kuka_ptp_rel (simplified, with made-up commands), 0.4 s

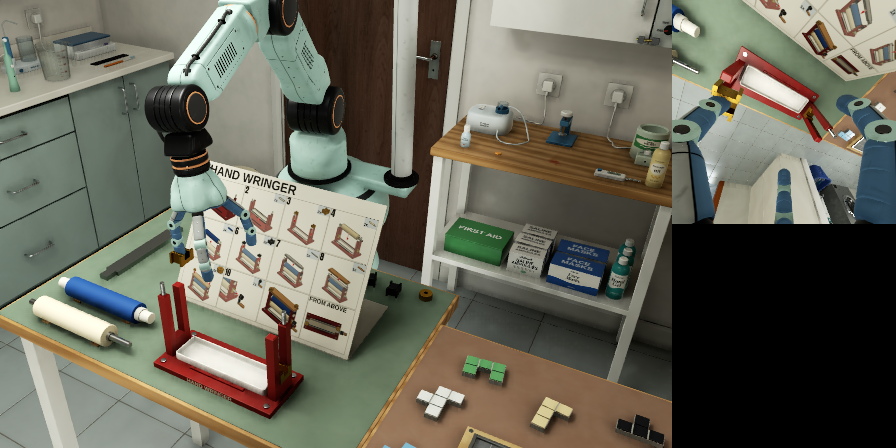R joints -9 29 76 10 66 -87, 563 137 240, 1 18 -98, -4 98 18, 128, tips 0 -72 146, 62 36 147, -62 36 147. Torso joints 301. Base. Camera 1256 749 816, -76 -41 -50, -48 88 1

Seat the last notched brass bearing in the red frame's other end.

PTP_REL {A1 2.23, A2 4.46, A3 -5.26, A4 1.13, A5 2.11, A6 0.00}
GRIP(128.0)
